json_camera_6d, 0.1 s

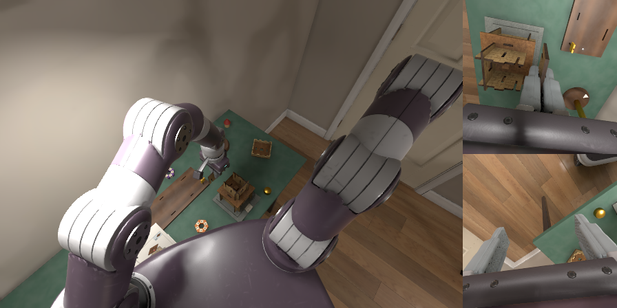R 379 65 786, 0 54 84, -94 28 -18, 94. L -56 69 821, 0 53 85, -75 -56 35, 7. Base. Camera 1748, 0 -54 -84
{"right": {"position": [0.379, 0.065, 0.786], "rotation": [0.338, 0.792, -0.508, -0.941, 0.285, -0.182], "gripper": 0.094}, "left": {"position": [-0.056, 0.069, 0.821], "rotation": [-0.661, 0.636, -0.398, -0.750, -0.561, 0.351], "gripper": 0.007}, "base": [0.000, 0.000, 0.000]}

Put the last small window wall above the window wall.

{"right": {"position": [0.379, 0.065, 0.786], "rotation": [0.338, 0.793, -0.507, -0.941, 0.285, -0.181], "gripper": 0.094}, "left": {"position": [-0.016, 0.065, 0.817], "rotation": [-0.662, 0.634, -0.400, -0.749, -0.558, 0.357], "gripper": 0.000}, "base": [0.000, 0.000, 0.000]}
